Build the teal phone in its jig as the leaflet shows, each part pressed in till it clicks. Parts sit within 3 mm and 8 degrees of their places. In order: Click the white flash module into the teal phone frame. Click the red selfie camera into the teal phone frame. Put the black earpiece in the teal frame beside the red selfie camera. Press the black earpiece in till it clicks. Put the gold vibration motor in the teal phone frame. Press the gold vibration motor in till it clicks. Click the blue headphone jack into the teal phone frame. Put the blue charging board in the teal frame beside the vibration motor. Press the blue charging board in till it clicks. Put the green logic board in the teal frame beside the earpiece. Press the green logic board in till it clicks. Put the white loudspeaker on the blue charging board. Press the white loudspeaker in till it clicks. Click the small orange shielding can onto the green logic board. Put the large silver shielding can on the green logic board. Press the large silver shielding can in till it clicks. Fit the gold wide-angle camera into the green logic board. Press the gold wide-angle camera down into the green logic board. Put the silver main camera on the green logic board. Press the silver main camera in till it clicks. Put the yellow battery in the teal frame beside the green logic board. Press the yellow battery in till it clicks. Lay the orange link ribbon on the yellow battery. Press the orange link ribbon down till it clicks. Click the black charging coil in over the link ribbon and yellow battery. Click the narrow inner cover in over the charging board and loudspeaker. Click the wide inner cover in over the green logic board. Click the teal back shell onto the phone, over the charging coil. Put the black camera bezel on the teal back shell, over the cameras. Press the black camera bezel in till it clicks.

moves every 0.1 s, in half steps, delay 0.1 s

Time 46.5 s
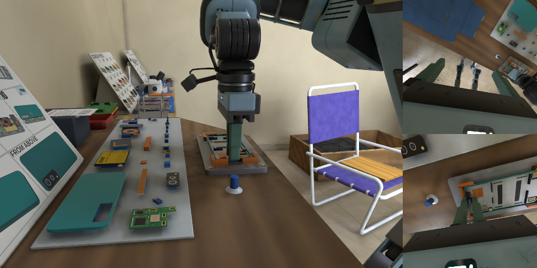C517 R516551379500600501491499600013e520466450 L524488308500600500466500594110e573463257

R501500494
R499500492
R499500492
R501500494498500498500
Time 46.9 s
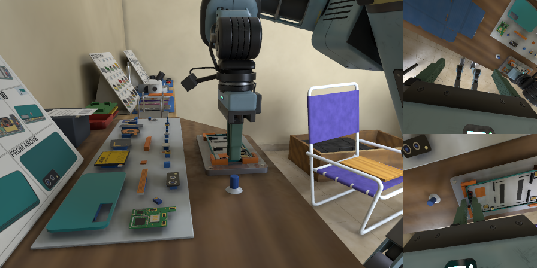C517 R516551378500600501491499600013e519465448 L524488308500600500466500594110e573463257

R502500496
R500502498500500500500
hold
hold
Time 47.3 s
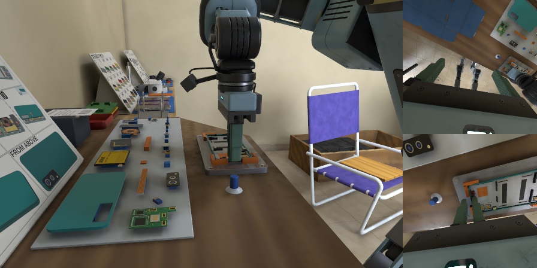C517 R516551377500600500491500600013e519465448 L524487308500600500466500594110e573463257

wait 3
R500502500
hold
R500502502
hold
R500504500
R500504500
hold
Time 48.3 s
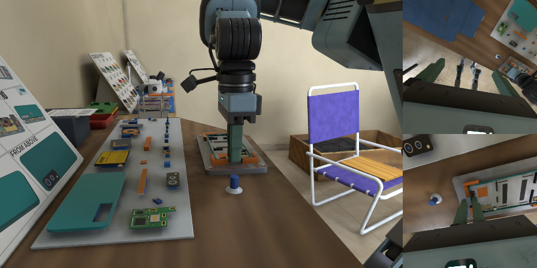C517 R516551377500600500491500600013e519466447 L524487308500600500466500594110e573463257

R500504500
hold
hold
R500506500
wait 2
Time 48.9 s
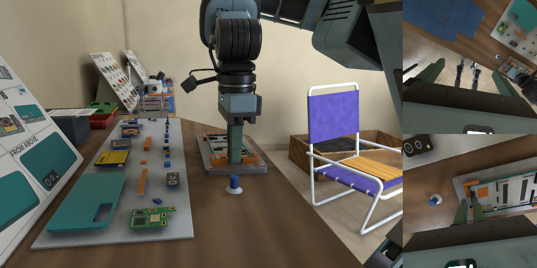C517 R516552377500600500491500600013e519466447 L524487308500600500466500594110e573463257

R500508502
Re498510504
hold
hold
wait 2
